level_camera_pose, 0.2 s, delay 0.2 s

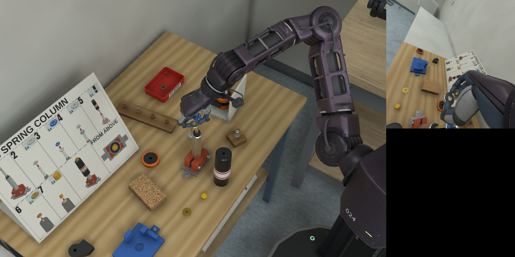R 3 1009 756, 0 100 -1, -95 0 -32, 12, tips 14 22 91, 15 54 92, 5 38 54, -8 35 48, -18 34 44. Base. Camera 1283, 0 80 59, 100 0 0
R501752439500600499405500468012t500500500i500500500m500500500r500500500l500500500 B500500500

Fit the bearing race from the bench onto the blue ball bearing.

R503752452500600500404500470000t500503498i501494498r500499501l500500501
